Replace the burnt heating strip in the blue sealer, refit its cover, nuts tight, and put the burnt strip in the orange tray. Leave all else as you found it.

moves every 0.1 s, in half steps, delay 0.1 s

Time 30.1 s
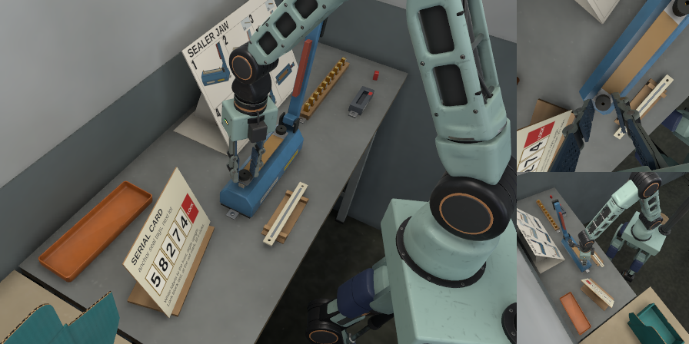C546 R507683422500600500595500531035e552546388

R500498500500604500500
R500500500500608500500
R500500500500606500500
R500500500500606500500
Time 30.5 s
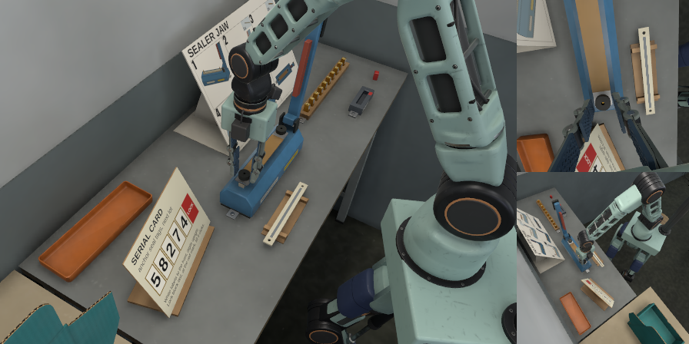C546 R507683422500600500588500452035e548546383

R500500500502606501500
R500500500503606499500e483504478
R500500500500608500500
R502500501500600500483
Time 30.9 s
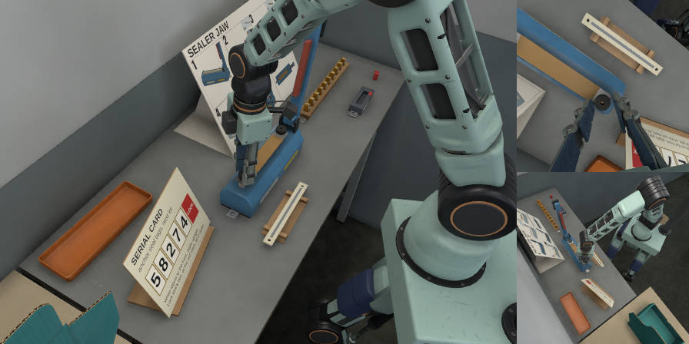C546 R507683422500600500526500403035e543547377

R500500500500562500500
R498500499500514500500
R500500500500456500500
R501500498500412500500
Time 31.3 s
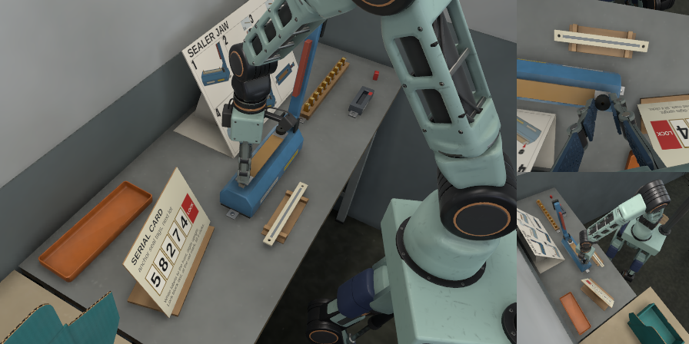C546 R507683423500600500495500400025e541548374

R500500500500394500500
R500500500500392500500
R500500500500394500490
R500500500498394499500
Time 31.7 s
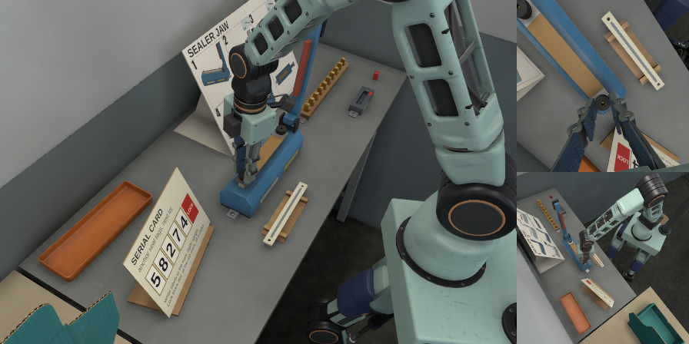C546 R507683422500600500568500426024e545547379

R500500500498396499500
R500500500498392499500
R500500500499392497500
R500500500499396497500
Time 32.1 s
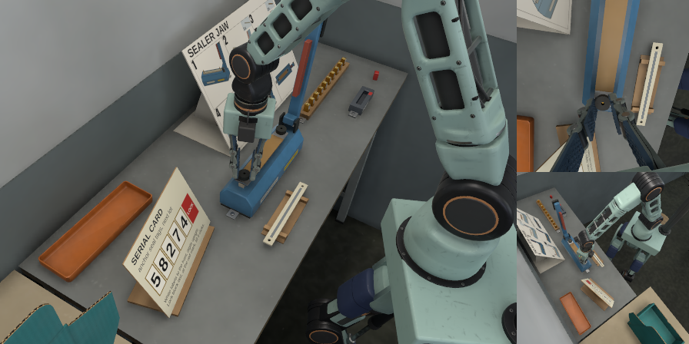C546 R507683422499600500600501499024e549546384

R500500500498394499500
R500500500498392499500
R498500499500392500500
R498500499500392500500
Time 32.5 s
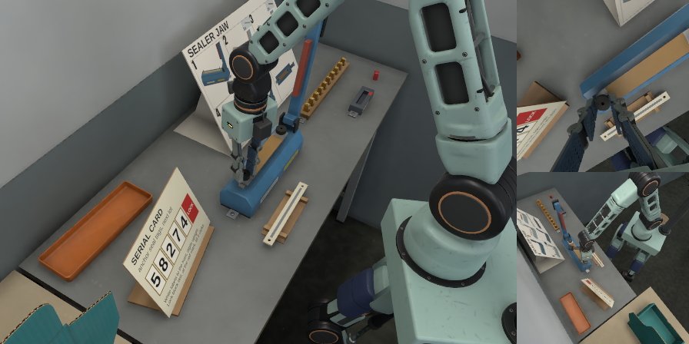C546 R508683422500600500570500571024e553546389

R498500499500394500500e522504529
R498500499500394500500
R498500499498394499500
R498500499498392499500
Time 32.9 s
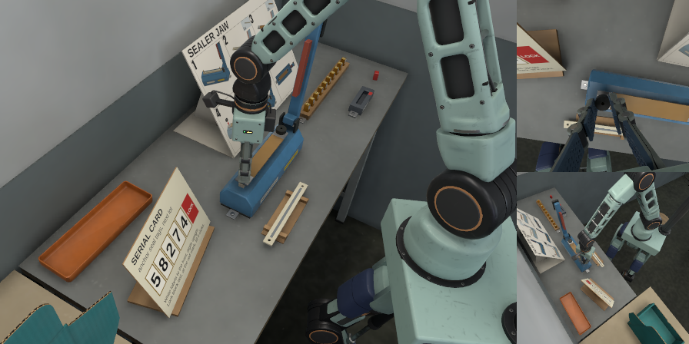C546 R508683423500600500496500600024e558546395

R498500499500392500500
R498502499500394500500
R498502499498394499500
R498502499498394499500
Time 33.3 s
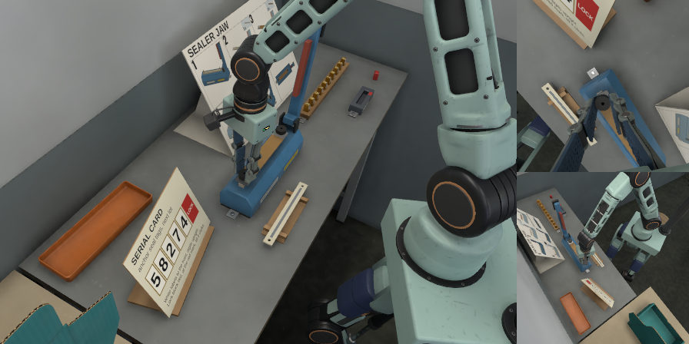C546 R508683423500600500424500565024e562547400

R499502497498394499500
R499502497498394499500
R499502497498392499500e526518536
R499502497498400499500
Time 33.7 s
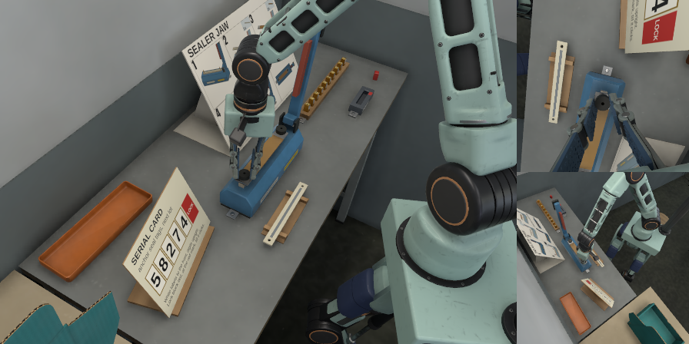C546 R507683423500600501401500489024e566549406

R499502497498438499500
hold
hold
hold
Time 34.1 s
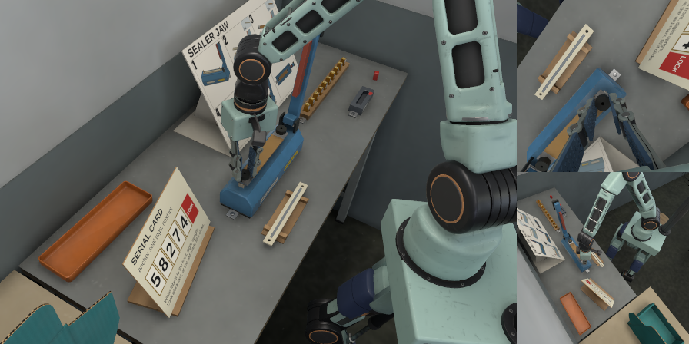C546 R507683423500600500412500453024e569551411

R499502497498500499510
R499502497498508499500
R500502500500548500500
R502500501500588500500
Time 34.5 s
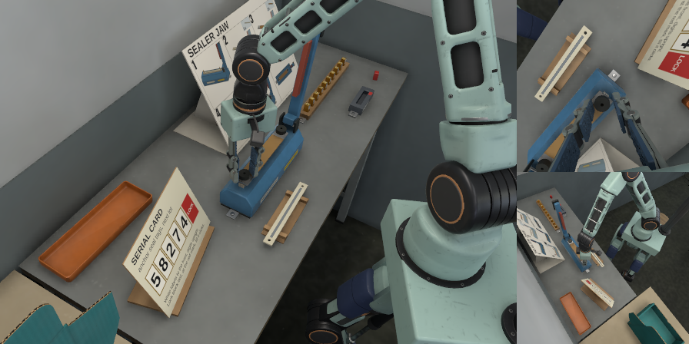C546 R507683422500600500409500460034e569552411

R500498500500604500500
R500500500500608500500
R500500500502606501500
R500500500500606500500
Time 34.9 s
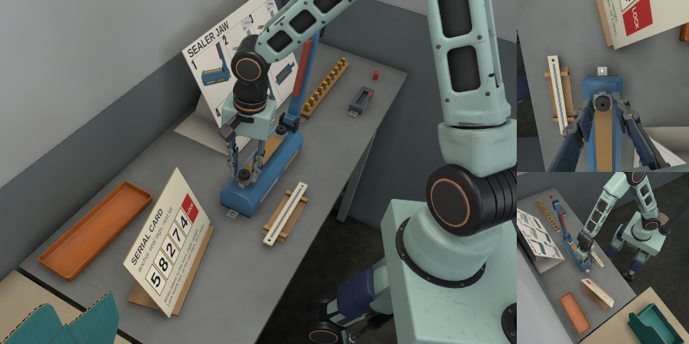C546 R507683422500600500407500536034e565549405

R500498500500608500500
R500500500500606500500
R500500500500606500500
R500500500501606498500
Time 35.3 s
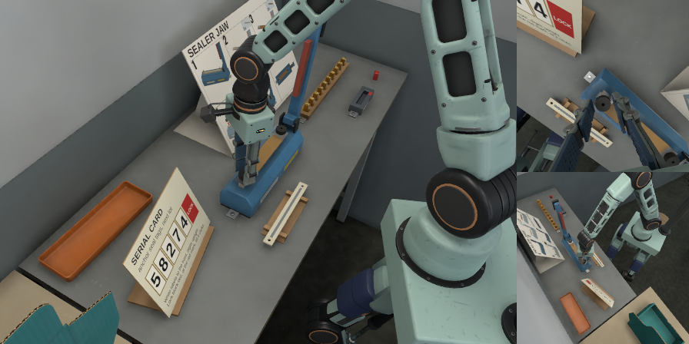C546 R507683422500600500462500593034e560547398

R500500500501608498500
R500500500502608501500
R500500500502606501500e487496483
R500500500500604500500
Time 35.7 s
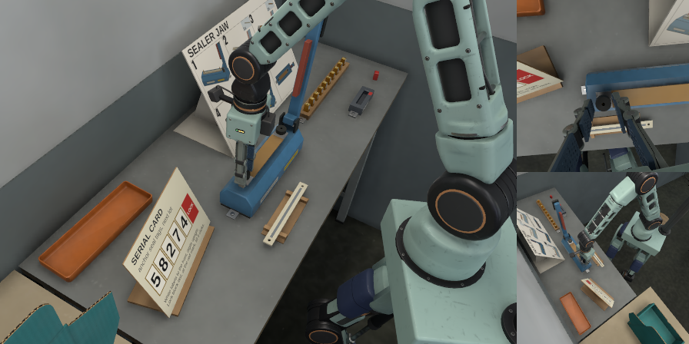C546 R507683422500600500541500591034e556546392

R500500500500608500500
R500500500500608500500
R500500500502606501500
R500500500502606501500
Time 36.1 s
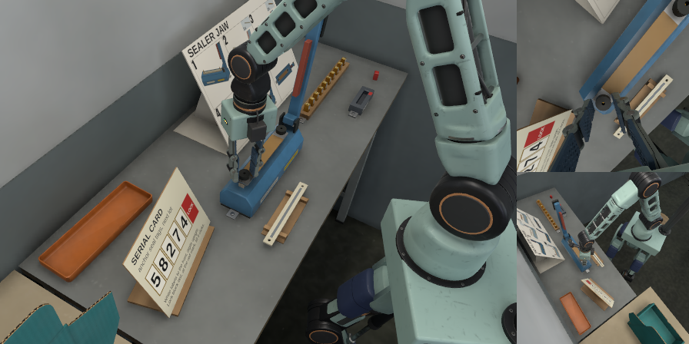C546 R507683422500600500595500532034e552546388

R500500500500608500500
R502500501500606500500
R500500500502604501500
R501500498502606501500
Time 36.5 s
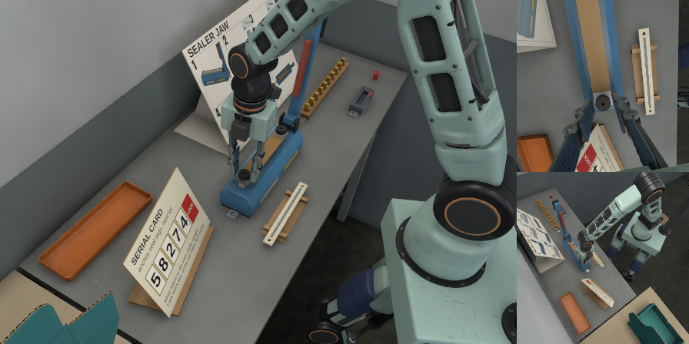C546 R507683423500600500588500453034e548546383

R500500500500608500500
R500502500500608500500
R500500500500606500500
R501500498500600500484e484506479
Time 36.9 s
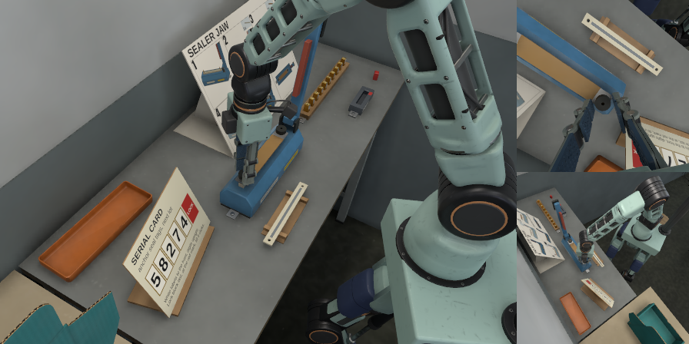C546 R507683422500600500526500403034e543547377

R500500500502562501500
R500500500500514500500
R500500500500456500500
R500500500500412500500
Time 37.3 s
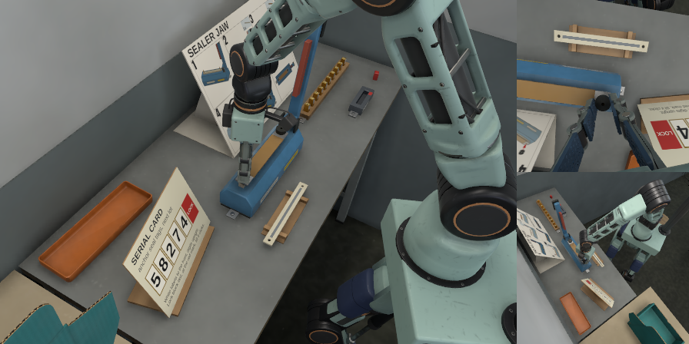C546 R507683423500600500495500400025e541548374

R500500500500394500500
R498500499500394500500
R498500499500392500490
R498500499500394500500
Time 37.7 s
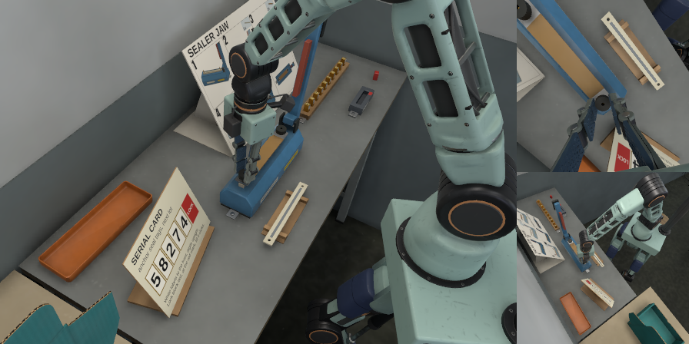C546 R507683423500600500567500426024e545547379

R500500500498394499500
R500500500498392499500
R498500499498392499500
R498500499498392499500
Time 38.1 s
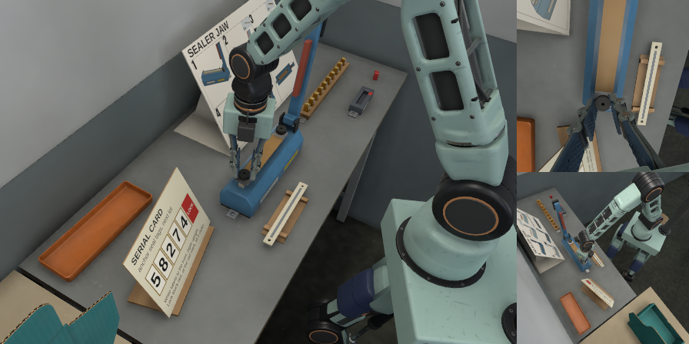C546 R507683423500600500600500498024e549546384

R498500499498392499500
R498500499501392498500e521500528
R498500499501394498500
R500500500498392499500
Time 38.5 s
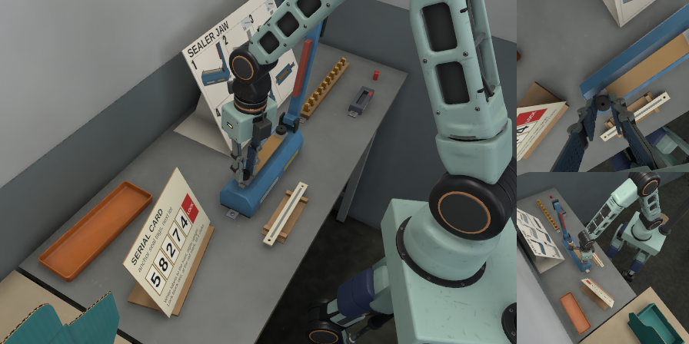C546 R507683423500600501570500571024e553546390

R500500500498392499500
R498500499498392499500
R498500499498394499500
R498500499500392500500
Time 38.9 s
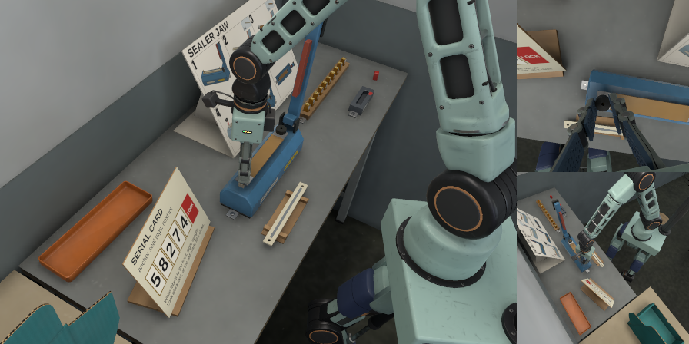C546 R507683423500600500496500600024e558546395

R500502500500392500500
R500502500498396499500
R500502500498392499500
R498502499498392499500
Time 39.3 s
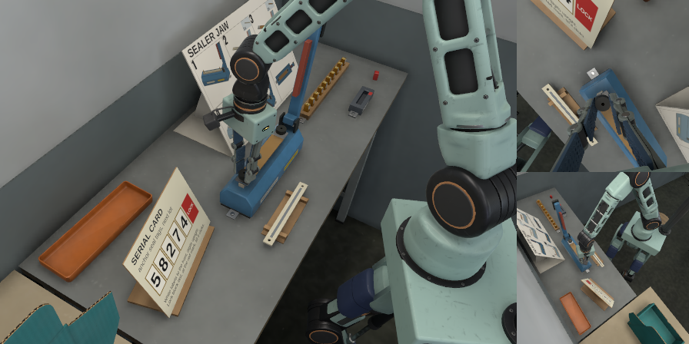C546 R507683423500600500424500565024e561547400

R498502499498394499500
R498502499498392499500
R498502499498394499500e526516536
R498502499498400499500
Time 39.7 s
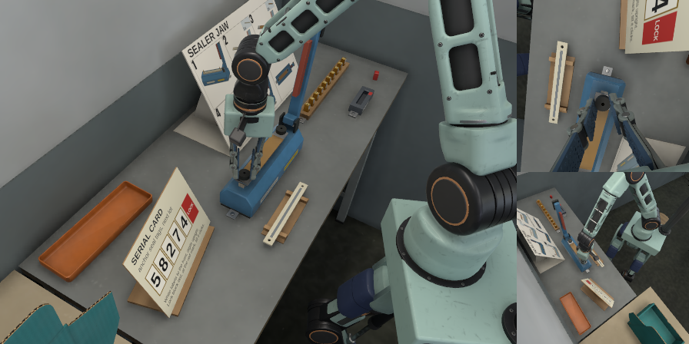C546 R507683423500600500401500489024e566549406

R498502499498440499500
hold
R498502499500498500500
hold
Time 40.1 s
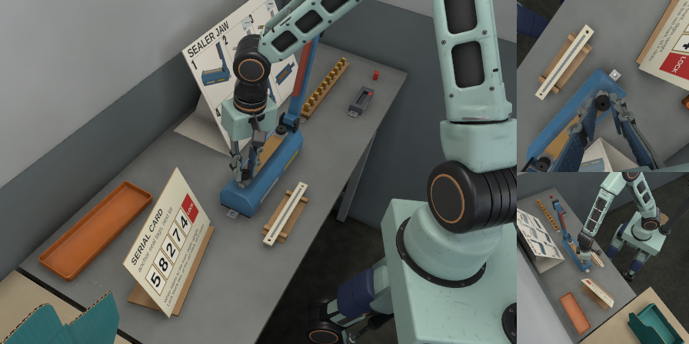C546 R507683423500600500412500453024e569551411

R498502499500502500510
hold
R498502499500510500500
R502500501500546500500
R502500501500586500500
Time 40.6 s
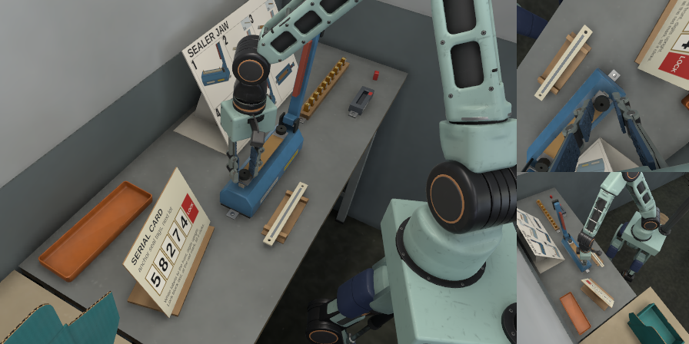C546 R507683422500600500410500456034e569551411

R501500498500604500500
R500500500500606500500
R500498500500606500500
R500498500500608500500
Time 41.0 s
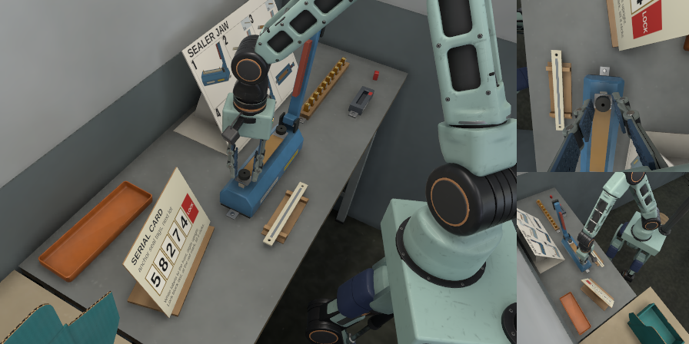C546 R507683422500600500403500526034e565549405

R500500500502608501500
R500500500502608501500
R500500500500606500500
R500500500500606500500
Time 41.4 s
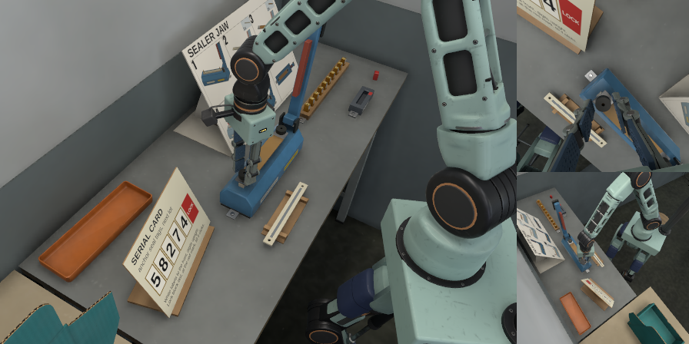C546 R507683422500600500453500588034e560547398

R500500500500606500500
R500500500500606500500e485498482
R500500500500608500500
R500500500500606500500
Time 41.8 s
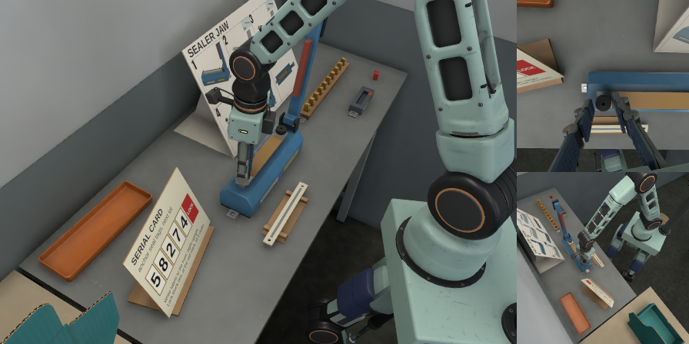C546 R507683422500600500532500595034e556546393

R500498500500606500500
R500498500502608501500
R500500500502608501500
R500500500500606500500
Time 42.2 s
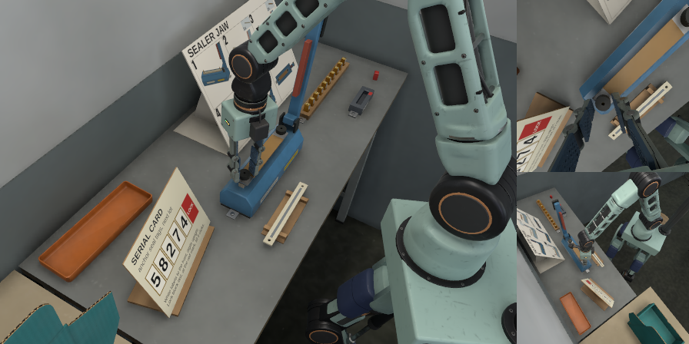C546 R507683422500600500591500541034e552546388

R500500500500608500500
R500500500500606500500
R501500498500606500500
R500500500500608500500
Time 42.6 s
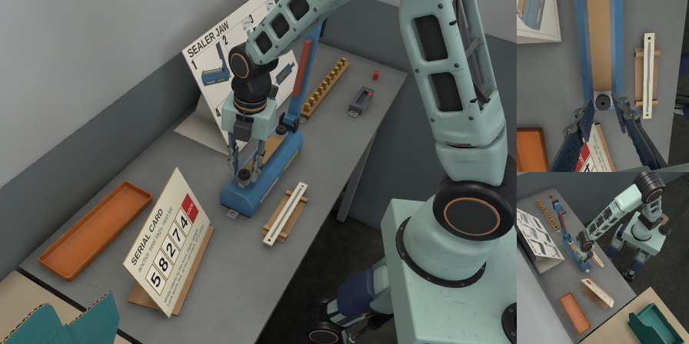C546 R507683422500600500593500462034e548546382

R500500500500606500500e483504481
R500500500502606501500
R500500500502604501500
R500500500500600500484
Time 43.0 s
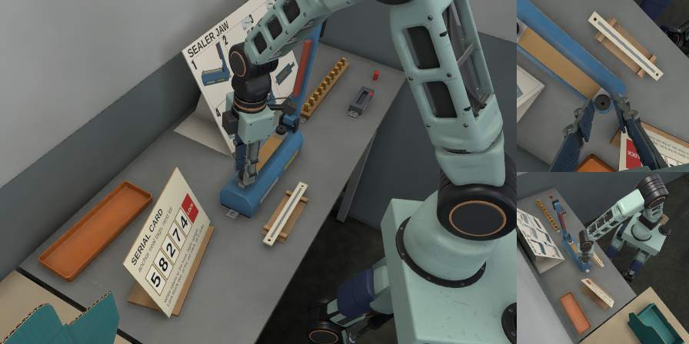C546 R507683423500600500536500407034e544547377

R500500500500560500500
R500500500501514498500
R500500500501458498500
R501500498498416499500
